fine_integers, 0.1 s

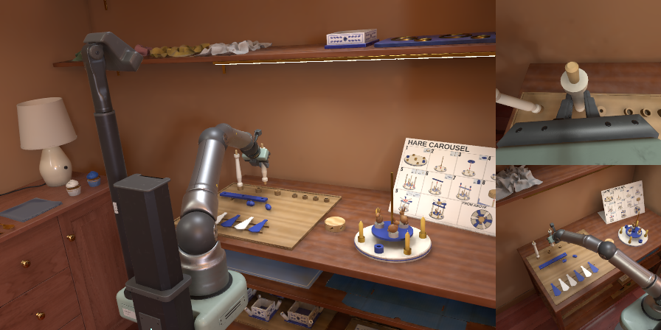R 846 259 923, 71 7 -70, 10 -99 0, 20. Camera -850 -786 1594, 79 53 -32, 52 -85 -10
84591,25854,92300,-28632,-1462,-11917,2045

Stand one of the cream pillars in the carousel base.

84181,20895,93260,-28969,-250,-12043,0
